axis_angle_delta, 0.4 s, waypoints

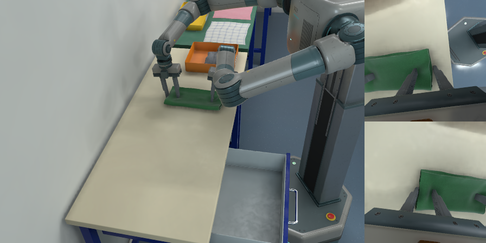R 597 -306 868, -10 6 -99, -85 51 12, 45. L 398 -189 867, 11 -6 -99, -85 51 -12, 54. Base. Camera 858 1165 1949, -15 -75 -64, -97 25 -6

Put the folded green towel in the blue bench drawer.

right position: -0.6 0.3 -0.2; rotation: 0.41 0.88 0.26 0.1; gripper: 2.9
left position: 0.7 -0.4 -0.3; gripper: 1.8
